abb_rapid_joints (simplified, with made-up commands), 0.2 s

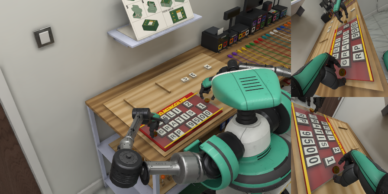R joints 137 88 -119 129 92 -56 3, 452 -241 906, 0 1 -100, 78 62 1, 23, tips 15 20 124, 15 74 125, 6 43 74, -10 41 66, -21 39 60. L joints 146 65 -132 125 111 -43 -14, 452 140 902, 0 1 -100, -47 88 1, 24, tips 15 -20 125, 15 -74 126, 6 -44 74, -10 -40 66, -21 -39 59. Torso joints 163. Base. Camera -317 776 1898, 62 -48 -62, -64 -77 -5
T_ROB_R: MoveAbsJ [137.3,88.2,-119.0,129.4,92.2,-55.8,3.1], v10, fine, tool0;
T_ROB_R: g_MoveTo 23.2;
T_ROB_R: Set_thumb [14.5,20.3,124.4];
T_ROB_R: Set_index [15.2,73.5,125.3];
T_ROB_R: Set_middle [6.2,43.5,73.9];
T_ROB_R: Set_ring [-10.0,40.5,65.6];
T_ROB_R: Set_little [-21.5,38.8,59.6];
T_ROB_L: MoveAbsJ [145.6,64.6,-131.6,124.5,110.8,-43.2,-13.6], v10, fine, tool0;
T_ROB_L: g_MoveTo 23.6;
T_ROB_L: Set_thumb [15.1,-20.2,124.7];
T_ROB_L: Set_index [15.2,-73.9,125.6];
T_ROB_L: Set_middle [6.1,-43.6,74.3];
T_ROB_L: Set_ring [-9.7,-40.1,66.1];
T_ROB_L: Set_little [-21.4,-39.3,59.4];
Set_torso [163.4];
Set_base [0.0,0.0,0.0];

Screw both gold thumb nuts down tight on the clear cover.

T_ROB_R: MoveAbsJ [135.9,84.7,-118.8,121.9,109.2,-57.0,-24.6], v150, fine, tool0;
T_ROB_R: g_MoveTo 23.1;
T_ROB_R: Set_thumb [14.7,20.1,124.4];
T_ROB_R: Set_index [15.1,73.2,125.3];
T_ROB_R: Set_middle [6.2,43.6,73.7];
T_ROB_R: Set_ring [-10.1,40.6,64.9];
T_ROB_R: Set_little [-20.9,38.9,59.4];
T_ROB_L: MoveAbsJ [143.5,67.0,-127.4,131.3,87.8,-46.4,22.9], v150, fine, tool0;
T_ROB_L: Set_thumb [15.0,-19.5,124.5];
T_ROB_L: Set_index [14.8,-73.7,125.3];
T_ROB_L: Set_middle [6.0,-43.7,74.6];
T_ROB_L: Set_ring [-9.8,-40.2,66.2];
T_ROB_L: Set_little [-21.1,-39.4,59.1];
